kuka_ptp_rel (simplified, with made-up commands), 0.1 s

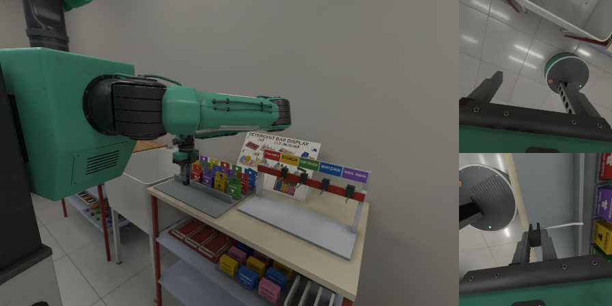R joints 88 36 -107 123 -102 76 12, 437 -113 116, 0 0 -100, 97 -24 0, 18. L joints 110 90 -86 117 102 -111 29, 400 503 374, 0 0 -100, 0 -100 0, 110. Torso joints 737. Base. Camera -276 -592 481, 89 35 -28, 38 -92 6

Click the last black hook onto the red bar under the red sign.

R: PTP_REL {A1 0.51, A2 1.74, A3 1.06, A4 0.03, A5 1.21, A6 0.99, A7 6.17}
R: GRIP(0.1)
